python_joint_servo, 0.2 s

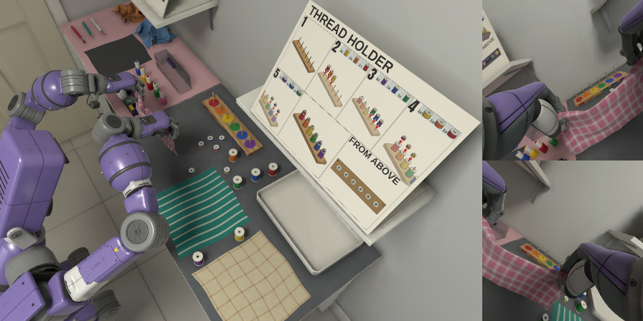R joints 157 15 -79 91 -121 93 -106, 640 37 187, 31 0 -95, 95 -2 31, 1, tips 16 42 121, 21 57 124, 4 58 124, -12 55 122. L joints 144 54 -62 104 64 -85 44, 644 226 187, 31 -1 -95, -95 2 -31, 0, tips 15 -42 122, 21 -56 124, 4 -57 124, -12 -54 122. Torso joints 130. Base. Camera 374 -664 1081, 35 44 -83, 78 -63 0
right.servo_j([2.735, 0.254, -1.381, 1.588, -2.114, 1.624, -1.857])
right.gripper.move(0.001)
right.move_thumb(0.016, 0.042, 0.121)
right.move_index(0.021, 0.057, 0.124)
right.move_middle(0.004, 0.058, 0.124)
right.move_ring(-0.012, 0.055, 0.122)
left.servo_j([2.508, 0.937, -1.082, 1.816, 1.122, -1.490, 0.769])
left.gripper.move(0.000)
left.move_thumb(0.015, -0.042, 0.122)
left.move_index(0.021, -0.056, 0.124)
left.move_middle(0.004, -0.057, 0.124)
left.move_ring(-0.012, -0.054, 0.122)
torso.move(0.130)
base.move(0.000, 0.000, 0.000)

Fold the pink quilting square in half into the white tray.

right.servo_j([2.734, 0.257, -1.380, 1.590, -2.114, 1.623, -1.858])
right.gripper.move(0.000)
right.move_thumb(0.016, 0.045, 0.120)
right.move_index(0.021, 0.054, 0.123)
right.move_middle(0.004, 0.058, 0.123)
left.servo_j([2.510, 0.934, -1.083, 1.815, 1.121, -1.492, 0.771])
left.move_thumb(0.016, -0.047, 0.120)
left.move_index(0.021, -0.052, 0.123)
left.move_middle(0.004, -0.055, 0.123)
left.move_ring(-0.012, -0.053, 0.122)
base.move(0.000, -0.002, 0.000)
